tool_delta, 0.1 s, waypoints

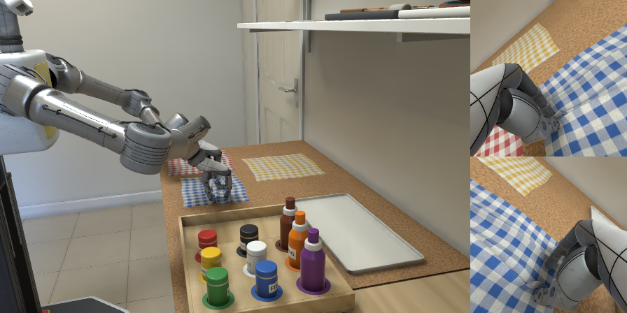R -77 551 1251, 2 100 0, 98 -2 20, 22, tips 14 22 135, 16 74 136, 7 47 80, -11 43 71. L -110 552 1441, 2 100 1, -98 2 -19, 0, tips 17 -42 133, 18 -58 134, 7 -48 68, -11 -46 60. Base. Camera 568, -1 32 95, 100 4 0

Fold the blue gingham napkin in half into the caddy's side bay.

R500506502499501500485t501506499i500500500m500500499r500500499 L500500500500500500501t503472487i505527485m500500500r500500500 B500500500
